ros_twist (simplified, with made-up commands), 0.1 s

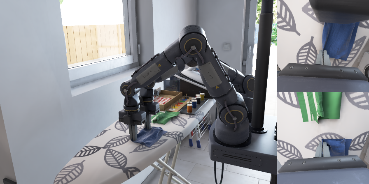R 429 251 936, 1 0 -100, -100 -1 -1, 3. L 430 379 935, 0 0 -100, -100 0 0, 3. Base. Camera -86 1187 1399, 49 -83 -26, -87 -50 -5

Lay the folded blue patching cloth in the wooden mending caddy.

right_twist: {linear: {x: -0.009, y: -0.001, z: 0.010}, angular: {x: 0.00, y: 0.00, z: 0.00}}
right_gripper: {position: 0.006}
left_twist: {linear: {x: -0.009, y: -0.004, z: 0.000}, angular: {x: 0.00, y: 0.00, z: 0.00}}
left_gripper: {position: 0.005}
cmd_vel: {linear: {x: 0.000, y: 0.000}, angular: {z: 0.00}}
